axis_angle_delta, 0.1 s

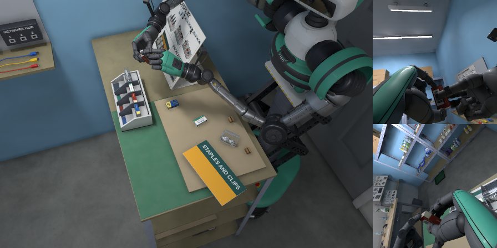R 595 -171 1136, 11 99 -7, 89 -13 -43, 9, tips 15 34 124, 24 57 126, 7 58 125, -10 40 59, -21 39 54. L 587 -157 1142, 73 -62 -29, -44 -9 -89, 31, tips 15 -14 124, 15 -76 125, 6 -45 63, -10 -43 56, -22 -42 50. Base. Camera 756 674 1926, -21 -53 -82, -94 34 3

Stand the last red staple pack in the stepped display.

right position: 0.0 0.0 0.0; gripper: 0.0; thumb: 0.1 1.4 -0.5; index: -0.2 -0.8 -0.3; middle: 0.0 -0.6 -0.3; ring: 0.0 0.1 -0.2; little: 0.0 0.1 -0.1
left position: 0.0 0.0 0.0; gripper: 3.1; thumb: 0.0 0.1 0.0; ring: 0.0 0.1 0.0; little: 0.0 0.0 0.0
base: 0.0 0.0 0.0
